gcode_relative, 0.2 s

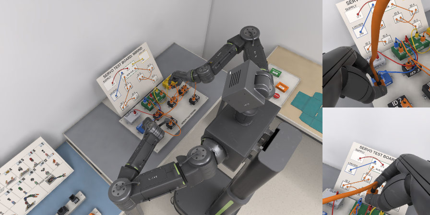R 456 -72 1117, 27 43 -86, 96 -3 28, 2, tips 13 28 105, 13 48 106, 6 37 53, -9 36 47, -18 35 42. L 415 111 992, -2 -41 -91, -100 4 1, 2, tips 13 -29 104, 13 -50 105, 6 -38 53, -8 -36 47, -18 -35 43. Base. Camera -25 522 2067, 38 -40 -84, -75 -67 -2

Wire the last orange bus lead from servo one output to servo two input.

T1 G91 G1 X-13.4 Y3.3 Z-20.1 A0.1 B2.7 C0.1 S0.0
T2 G91 G1 X0.4 Y-1.5 Z-24.8 A-0.1 B-0.1 C0.7 S0.0
